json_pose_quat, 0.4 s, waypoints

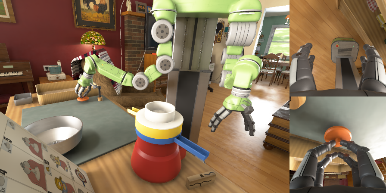R 73 -712 60, -12 -47 -88, 97 -26 0, 9, tips 18 -12 147, 18 14 146, -18 5 146, -18 -7 146. L 368 122 73, 0 0 -100, 0 -100 0, 126, tips 18 74 147, 18 -74 147, -18 -74 147, -18 74 147. Base. Camera 941 -176 395, -93 -11 -34, -13 99 4
{"right": {"position": [0.073, -0.712, 0.060], "rotation": [0.151, 0.769, 0.589, -0.197], "gripper": 0.009, "thumb": [0.018, -0.012, 0.147], "index": [0.018, 0.014, 0.146], "middle": [-0.018, 0.005, 0.146], "ring": [-0.018, -0.007, 0.146]}, "left": {"position": [0.368, 0.122, 0.073], "rotation": [0.000, -1.000, 0.000, 0.000], "gripper": 0.126, "thumb": [0.018, 0.074, 0.147], "index": [0.018, -0.074, 0.147], "middle": [-0.018, -0.074, 0.147], "ring": [-0.018, 0.074, 0.147]}, "base": [0.000, 0.000, 0.000]}

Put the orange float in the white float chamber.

{"right": {"position": [0.160, -0.691, 0.100], "rotation": [0.162, 0.733, 0.635, -0.184], "gripper": 0.000, "thumb": [0.018, -0.005, 0.144], "index": [0.018, 0.005, 0.143], "middle": [-0.018, -0.002, 0.142], "ring": [-0.018, 0.001, 0.142]}}
